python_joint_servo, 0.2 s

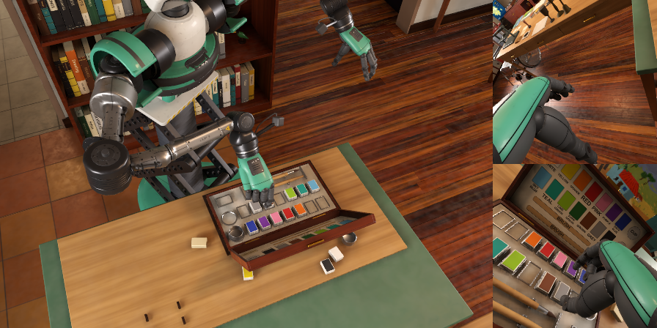R joints 96 56 -96 127 49 -92 101, 463 -186 85, -1 0 -100, 87 -48 0, 30, tips 15 16 124, 15 78 126, 6 43 74, -10 40 66, -21 39 60. L joints 86 94 -75 128 70 -62 39, 449 343 147, 1 0 -100, -100 -1 -1, 96, tips 15 12 123, 21 -106 124, 4 -106 125, -13 -107 122, -28 -104 102. Torso joints 242. Base. Camera 812 -750 1075, -35 50 -79, 82 58 0
right.servo_j([1.680, 0.985, -1.679, 2.225, 0.858, -1.608, 1.766])
right.gripper.move(0.030)
right.move_thumb(0.015, 0.016, 0.124)
right.move_index(0.015, 0.078, 0.126)
right.move_middle(0.006, 0.043, 0.074)
right.move_ring(-0.010, 0.040, 0.066)
right.move_little(-0.021, 0.039, 0.060)
left.servo_j([1.502, 1.646, -1.309, 2.236, 1.224, -1.086, 0.688])
left.gripper.move(0.096)
left.move_thumb(0.015, 0.012, 0.123)
left.move_index(0.021, -0.106, 0.124)
left.move_middle(0.004, -0.106, 0.125)
left.move_ring(-0.013, -0.107, 0.122)
left.move_little(-0.028, -0.104, 0.102)
torso.move(0.242)
base.move(0.000, 0.000, 0.000)

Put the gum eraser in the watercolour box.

right.servo_j([1.679, 0.985, -1.679, 2.227, 0.857, -1.610, 1.768])
right.move_thumb(0.015, 0.015, 0.124)
right.move_little(-0.022, 0.039, 0.059)
left.servo_j([1.501, 1.649, -1.309, 2.236, 1.224, -1.084, 0.687])
base.move(-0.023, -0.037, -0.001)
